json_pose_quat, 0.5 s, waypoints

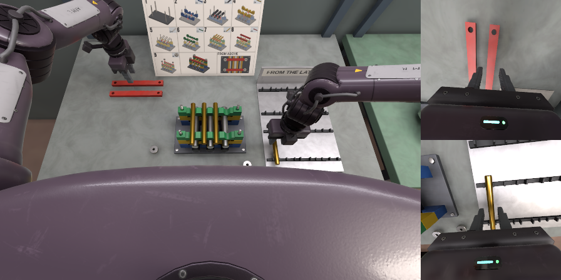R 359 -230 49, 0 0 -100, 1 -100 0, 30. L 638 313 50, 0 0 -100, 100 1 0, 38. Base. Head 0 68. Camera 114 0 670, 37 0 -93, 0 -100 0
{"right": {"position": [0.359, -0.230, 0.049], "rotation": [0.001, 1.000, 0.005, 0.000], "gripper": 0.030}, "left": {"position": [0.638, 0.313, 0.050], "rotation": [0.000, -0.705, -0.709, 0.001], "gripper": 0.038}, "base": [0.000, 0.000, 0.000], "head": [-0.001, 1.185]}

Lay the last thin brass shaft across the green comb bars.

{"right": {"position": [0.360, -0.230, 0.017], "rotation": [0.001, 1.000, 0.005, 0.001]}}
